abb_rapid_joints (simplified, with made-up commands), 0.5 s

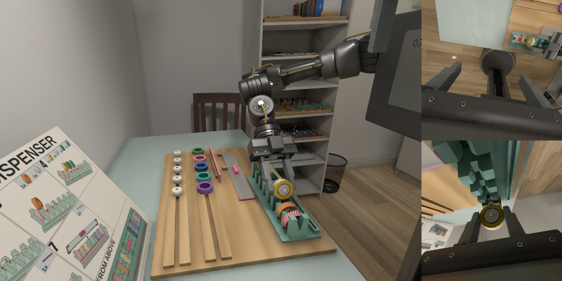R joints 71 35 -81 119 -49 -2 72, 426 -19 87, -5 73 -68, -100 -7 0, 43. L joints 157 25 -117 123 -60 53 -173, 365 174 391, 0 0 -100, 0 -100 0, 110. Torso joints 704. Camera 607 422 389, -4 -93 -37, -100 6 -4
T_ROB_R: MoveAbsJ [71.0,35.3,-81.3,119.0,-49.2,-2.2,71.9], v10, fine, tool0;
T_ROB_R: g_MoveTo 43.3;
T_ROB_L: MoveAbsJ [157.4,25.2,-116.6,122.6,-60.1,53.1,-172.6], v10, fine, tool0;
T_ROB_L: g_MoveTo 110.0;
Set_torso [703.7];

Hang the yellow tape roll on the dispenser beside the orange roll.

T_ROB_R: MoveAbsJ [70.5,34.9,-81.7,118.4,-49.3,-2.5,71.3], v20, fine, tool0;
T_ROB_R: g_MoveTo 30.4;
